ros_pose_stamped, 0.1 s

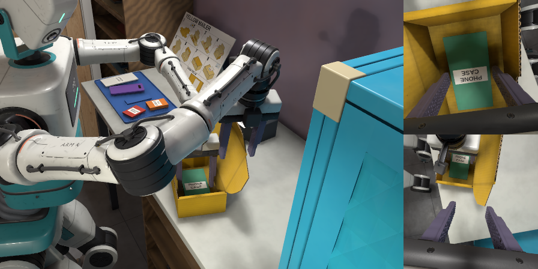R 515 -183 257, -3 21 -98, 100 0 -3, 60. L 449 -21 22, 0 0 -100, -100 0 0, 85. Base. Camera 285 -853 780, 17 81 -56, 98 -19 2
right_pose: {position: {x: 0.5152, y: -0.1830, z: 0.2573}, orientation: {x: -0.703, y: -0.703, z: -0.063, w: 0.083}}
right_gripper: {position: 0.0601}
left_pose: {position: {x: 0.4495, y: -0.0207, z: 0.0217}, orientation: {x: -0.706, y: 0.708, z: 0.000, w: 0.001}}
left_gripper: {position: 0.0848}
base: {forward: 0.0000, left: 0.0000, turn_left: 0.000}

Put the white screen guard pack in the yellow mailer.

right_pose: {position: {x: 0.5150, y: -0.1828, z: 0.2578}, orientation: {x: -0.703, y: -0.703, z: -0.062, w: 0.083}}
left_pose: {position: {x: 0.4485, y: -0.0154, z: 0.0757}, orientation: {x: -0.712, y: 0.702, z: 0.000, w: 0.001}}
base: {forward: -0.0001, left: -0.0002, turn_left: 0.000}
